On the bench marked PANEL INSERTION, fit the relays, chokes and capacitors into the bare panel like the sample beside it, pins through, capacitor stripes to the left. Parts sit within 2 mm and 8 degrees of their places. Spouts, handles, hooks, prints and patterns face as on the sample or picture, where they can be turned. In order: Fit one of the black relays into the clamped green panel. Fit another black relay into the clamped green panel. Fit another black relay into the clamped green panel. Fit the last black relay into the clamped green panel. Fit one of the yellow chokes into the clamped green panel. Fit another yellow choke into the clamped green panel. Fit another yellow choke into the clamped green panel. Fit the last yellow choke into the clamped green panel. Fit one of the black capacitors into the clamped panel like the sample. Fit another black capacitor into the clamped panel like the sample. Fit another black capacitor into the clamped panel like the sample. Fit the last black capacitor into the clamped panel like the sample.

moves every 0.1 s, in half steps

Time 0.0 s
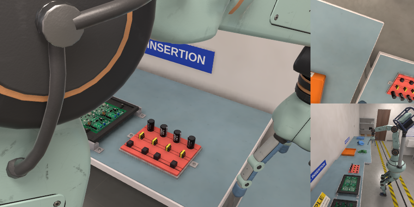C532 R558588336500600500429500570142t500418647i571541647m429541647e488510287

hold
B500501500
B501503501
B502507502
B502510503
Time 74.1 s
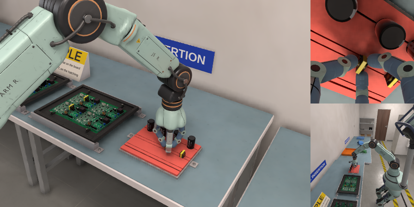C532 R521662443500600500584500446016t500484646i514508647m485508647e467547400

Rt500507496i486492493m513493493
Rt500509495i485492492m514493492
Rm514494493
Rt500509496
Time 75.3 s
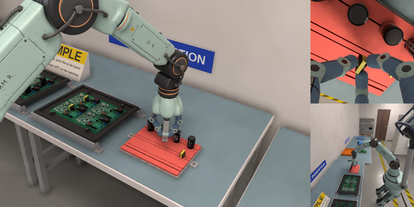C532 R517653447500600500584500446014t500485646i513507647m486507647e463543400

R429482567
R422494573
R419498575500500500500
R421500574
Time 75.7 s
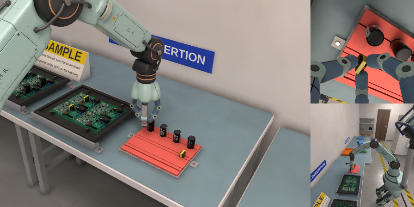C532 R500652463500600499584499446014t500485646i513507647m486507647e455541406

R419500575500500500500
R421502574
R421500574
R419502575500500500500
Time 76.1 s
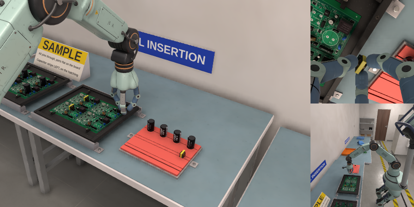C532 R482652479501600499584499446014t500485646i513507647m486507647e447544414

R422504571
R435512562
R455520544500500500500
R473524525
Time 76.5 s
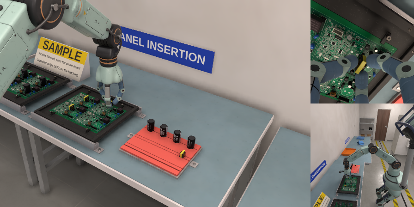C532 R469655491501600498584498446014t500485646i513507647m486507647e441549421

R489522510
R499512503
R500504500
Rt500506497m510496495
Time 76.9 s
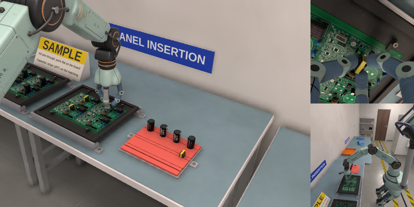C532 R469657492501600498584498446014t500485646i513507647m486507647e441551423

hold
hold
R500504500
R500508500501498502500
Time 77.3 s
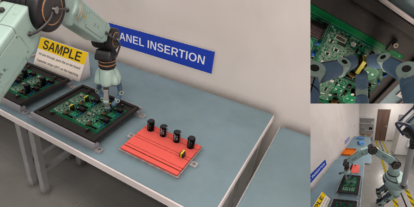C532 R468658492501600499584499446014t500485646i513507647m486507647e441551423

R500508500
R500506500
R502502499
R502502499
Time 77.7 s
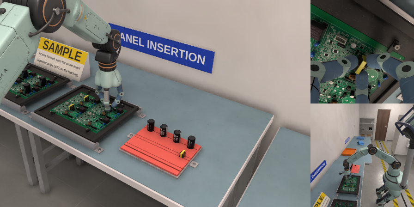C532 R469659492500600499585499447014t500485646i513507647m486507647e441552423

hold
R501502502
R498502501t500507497i488494494m512496495
Rt500508496i486494493m513495494
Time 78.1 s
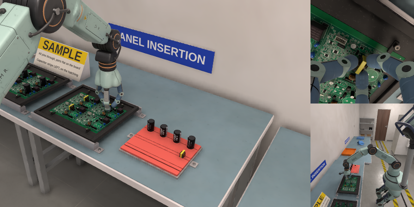C532 R468659492500600499585499447014t500485646i513507647m487508647e441552423

R497502499t500509496
R499500498t500507497i488495494m512495495
R501500497i488494494m512495494
R502502499
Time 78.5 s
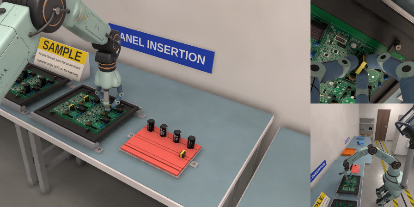C532 R468659491500600499585499447014t500485646i513507647m486508647e441552423

Ri487494494
hold
hold
R500502500
Rt500506497i490495495m510496495
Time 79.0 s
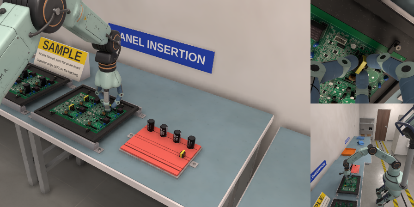C532 R468659492500600499584499447014t500485646i513507647m487508647e441552423

Rt500502499i497498498m503499498
Rt500499500i501501500m499501500
Rt500497500i503502500m497502500
Rt500495500i504503500m496502500
Rt500494500i505503499m496503499
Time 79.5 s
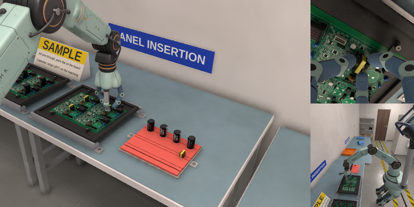C532 R469660491500600499585499447022t500481646i517509647m483510647e441552423

Rt500497501i503502500m497502500
Rm499501500
hold
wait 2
R502486499
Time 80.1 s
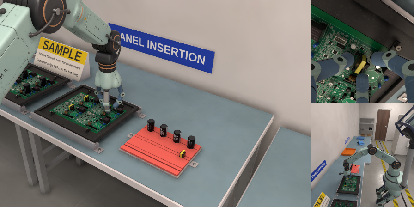C532 R469659491500600499585499447027t500479647i519511647m481511647e441552423

R505470496t500498500i501501500m498501500
R522466479
R545474460
R565484444
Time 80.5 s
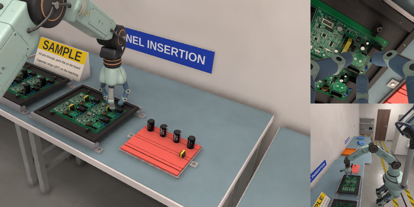C532 R475653486500600499585499447030t500477647i520512647m480512647e443547419

R575494436
R576500434
R577500431
R577500431500500500500
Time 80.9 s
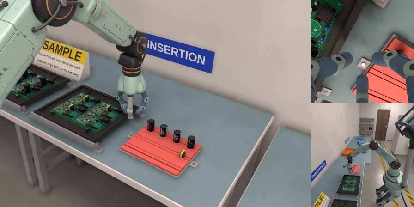C532 R492653471500600499585500447030t500477647i520512647m480512647e450544412

R575500432
R576500434
R578500433
R578500433
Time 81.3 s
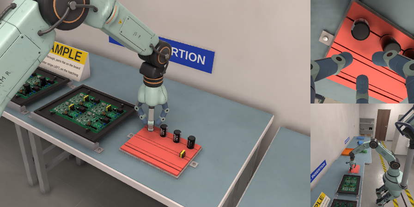C532 R509653456499600500585500447030t500477647i520512647m480512647e458543405

R576500434
R577500431
R574502434
R566508442499502498500
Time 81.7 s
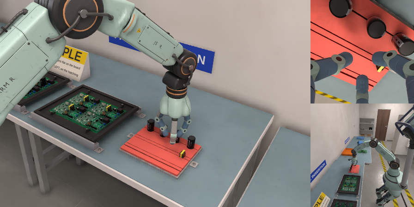C532 R526653442500600500584500446030t500477647i520512647m480512647e466544398

R555514452
R536520470
R516522486500500500500
R504514494
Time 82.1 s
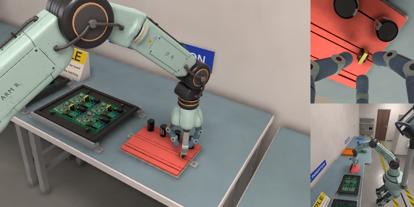C532 R532657436500600500584500446030t500477647i520512647m479512647e471548396

hold
hold
hold
R501514502
R501526502
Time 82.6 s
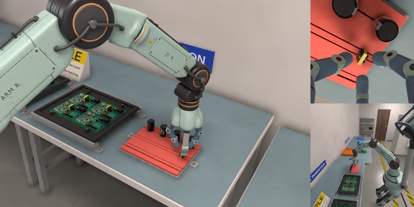C532 R532658436500600500584500446030t500477647i520512647m479512647e471548396

R500526500
R500518500
hold
hold
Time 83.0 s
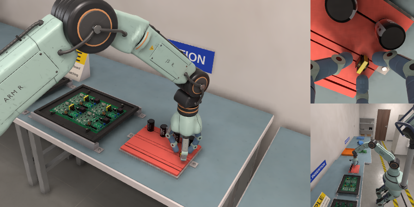C532 R532662436500600500584500446030t500477647i520512647m479512647e472550397

Rt500506500i494497500m504497500
hold
Rt500506500i494497500m505497500
Rt500506500i494496499m505498500
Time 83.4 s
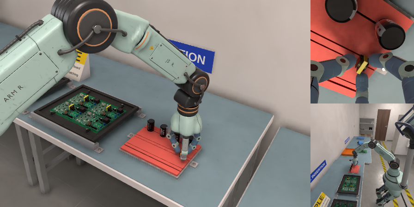C532 R532662436500600500584500446020t500483647i515509647m483509647e472550397

Rt500506500i494496499m505498500
Rt500506499i499499499m501500499
Rt500504498i494497497m505497497
Rt500507496i489494494m510494495
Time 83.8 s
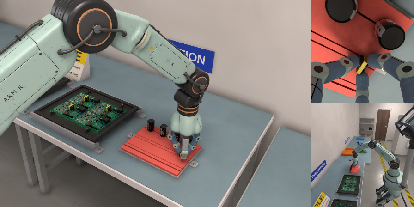C532 R532662436500600500584500446016t500487647i514509647m485509647e472550397

Rt500509494i485491491m514491492
Rt500506496i490493494m510494495
Rt500506497i490494495m509495496
Rm509496496
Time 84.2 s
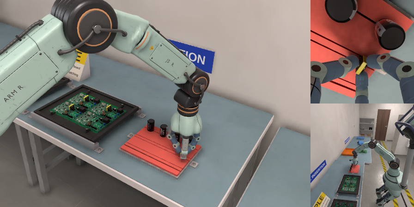C532 R532662436500600500584500446014t500486646i513507647m485508646e472550397

Ri490495495
R500498500
R500488500
R496472501
R484458508
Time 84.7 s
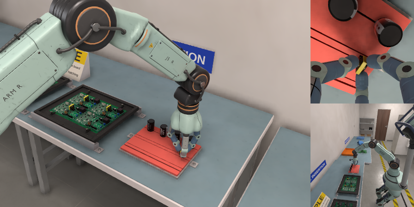C532 R532659436500600500584500446014t500486646i513508647m485508646e471549397

R465452519
R438462534
R415480546
R406494552
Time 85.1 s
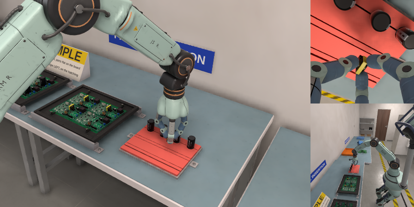C532 R519652443500600500584500446014t500486646i513508647m485508646e463541398

R402498553
R402500553
R404500552
R407500553498500501500
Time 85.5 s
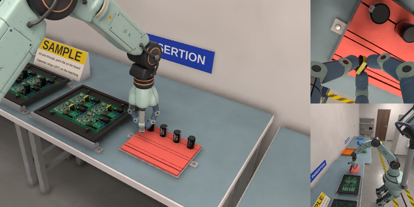C532 R498652454500600499584499446014t500486646i513508647m485508646e452537402

R406500552
R402500553
R404500552
R406502552i489495495m510496496
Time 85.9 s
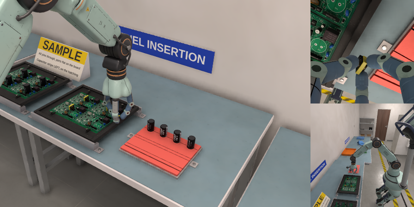C532 R477652466501600498584498446014t500486646i513508647m485508646e443535407

R408504551
R422512543
R443520531499498503500
R466522519
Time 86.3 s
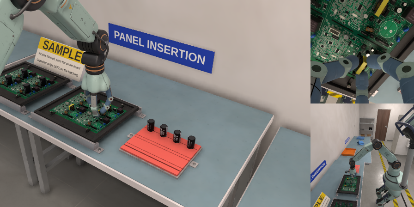C532 R460654475500600498584498446014t500486646i513508647m485508647e436537413

R486520507
R496512501
hold
hold
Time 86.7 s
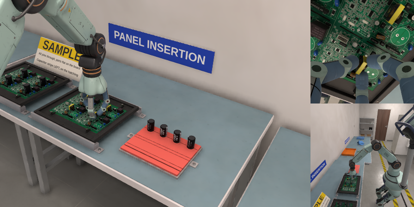C532 R458657476500600498584499446014t500486646i513508647m485508647e436539415

hold
R502504499
R500510500497500499500
R500510500
R500506500
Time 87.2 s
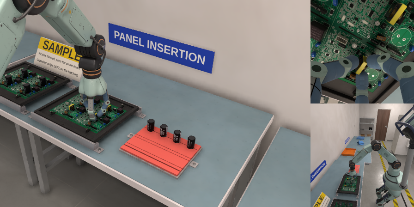C532 R458659476500600496584498446014t500486646i513508647m485508647e436540415

hold
R502502499
R501502502
Rm511496495
R499504503t500508497i488494494m512495494
R498504501t500508496i487493493m513494493
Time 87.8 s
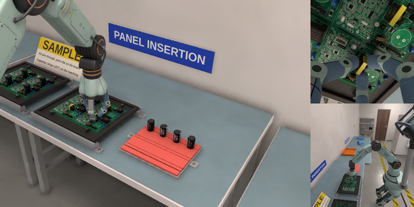C532 R458659476500600496584498446014t500487646i513508647m485508646e436540416

R497502499t500509496m514494493
hold
R499504498
R502506499t500508496
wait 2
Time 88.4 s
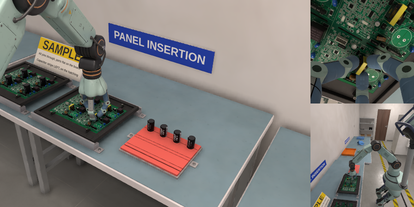C532 R458659476500600497584498446014t500487646i513508647m486508646e436540416

R500502500502500499500
R498500501503500497500
hold
Rt500505497i490495495m510496495
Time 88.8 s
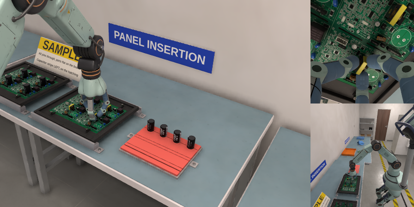C532 R458659476502600498584498446014t500487646i513508647m486508646e436539415

R500502500
R501502502
R500502500
R497500499
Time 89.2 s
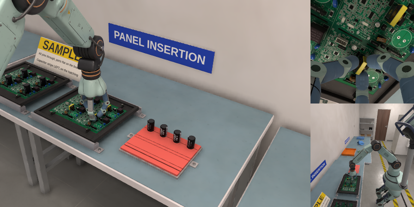C532 R458659476502600498584497446014t500486646i513508647m486508646e436540415

R499500498
R501500497
R504500499
R503500501
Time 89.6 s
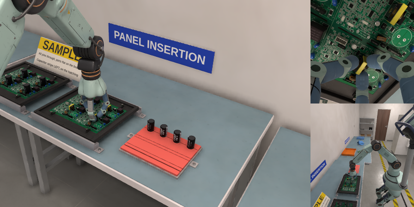C532 R458659476502600498584498446014t500486646i513507647m486508646e436539415

R501502502
R498502501
hold
hold
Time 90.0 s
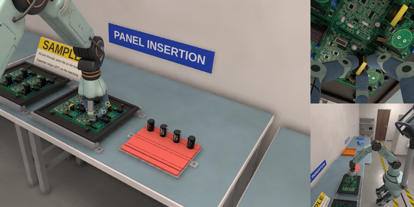C532 R458659476502600498584498446014t500486646i513507647m486508646e436540415

R500502500
Rt500504498i492497496m507497497
R500502500t500501500i497499499m503499499
Rt500499500i501501500m499501500
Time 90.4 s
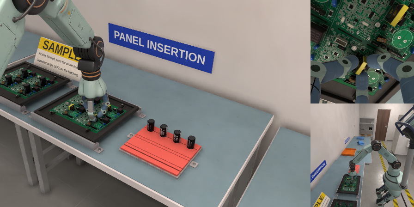C532 R458660476502600498584498446015t500485646i514508647m485508646e436540415

Rt500497500i503502500m497502500
Rt500495500i504502500m496502500
Rm497502500
Ri504502500m499501500
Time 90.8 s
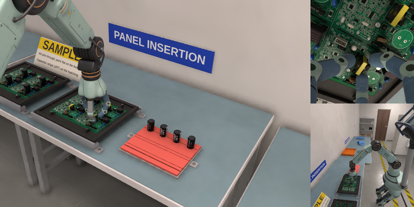C532 R458660476502600498584497446024t500481646i517510647m481511646e436540415

hold
hold
hold
R500484500
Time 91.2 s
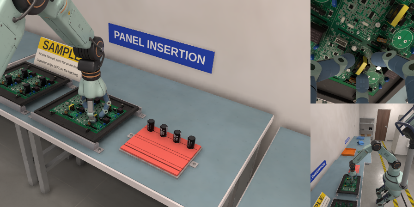C532 R458659476502600498584497446026t500480646i519511647m482511646e436540415

R506470500t500495500i504502500m496502500
R530464495500492500500t500494500
R557468492500482500500i503502500
R577482489501478502500i501501500
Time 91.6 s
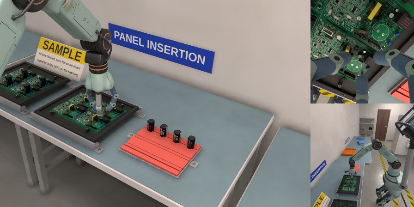C532 R466652475502600499589498454035t500475646i523513647m478513646e438537412

R589494487501476502500
R593500485500476500500
R593500485500478500500
R590502484500478500500
